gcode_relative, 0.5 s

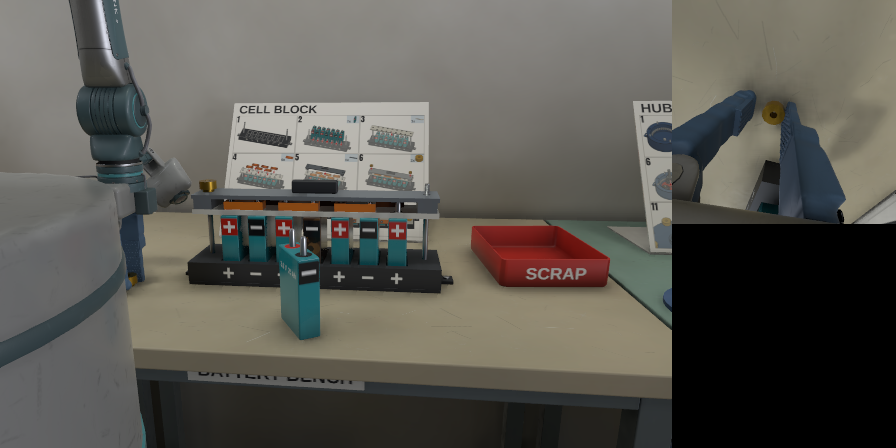R 460 -48 813, 0 0 -100, 98 -18 0, 36. Base. Camera -311 -275 1079, 96 -11 -25, -12 -99 -1

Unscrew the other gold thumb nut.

G91 G1 X2.7 Y-1.5 Z26.6 A0.0 B0.1 C-1.0 S36.8
